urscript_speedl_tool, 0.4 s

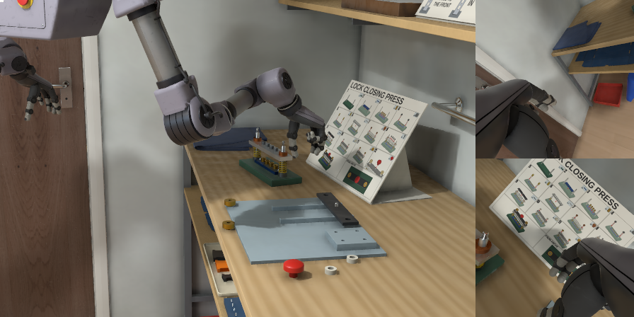R 187 460 1730, 3 100 2, 86 -4 50, 47, tips 15 15 125, 23 78 125, 5 78 125, -11 40 66, -27 38 60. L -582 415 1959, 0 100 0, -49 0 -87, 96, tips 15 12 123, 26 -105 124, 5 -106 125, -16 -106 122, -40 -102 103. Base. Camera 589, 0 27 96, 100 -1 0

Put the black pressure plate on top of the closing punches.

speedl(in_tool([-0.224, -0.028, 0.055, 0.00, -0.03, 0.48]), a=5) # right
rq_move(129) # right
set_thumb([0.000, 0.000, 0.000]) # right
set_index([0.000, 0.000, 0.000]) # right
set_middle([0.000, 0.000, 0.000]) # right
set_ring([0.000, 0.000, 0.000]) # right
set_little([0.000, 0.000, 0.000]) # right
speedl(in_tool([0.000, 0.000, 0.000, 0.00, 0.00, 0.00]), a=5) # left
rq_move(0) # left
set_thumb([0.000, 0.000, 0.000]) # left
set_index([0.000, 0.000, 0.000]) # left
set_middle([0.000, 0.000, 0.000]) # left
set_ring([0.000, 0.000, 0.000]) # left
set_little([0.000, 0.000, 0.000]) # left
set_base([0.000, 0.000, 0.000])
